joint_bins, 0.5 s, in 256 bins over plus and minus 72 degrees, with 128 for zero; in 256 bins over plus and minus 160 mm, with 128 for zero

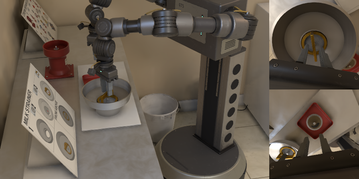R joints 120 22 -118 100 -70 25 -140, 536 -189 170, 0 0 -100, -81 -58 0, 32. L joints 104 -10 -116 50 -76 29 154, 621 13 106, 1 0 -100, 6 -100 0, 32. Torso joints 653. Base. Camera 1366 1264 1006, -49 -69 -53, -81 59 -2

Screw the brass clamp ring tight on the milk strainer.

128 128 128 128 128 128 128 73 125 128 130 127 128 125 135 0 128 128 128 128
